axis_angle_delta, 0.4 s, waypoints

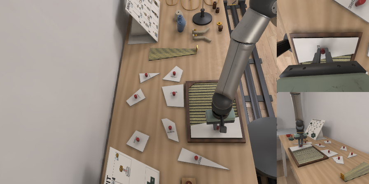R 415 162 41, 0 0 -100, 100 7 0, 14. Base. Camera 552 694 1062, 19 -58 -80, -98 -8 -17

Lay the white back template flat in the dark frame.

position: 0.1 -0.1 -0.4; gripper: 0.0
base: 0.0 0.0 0.0
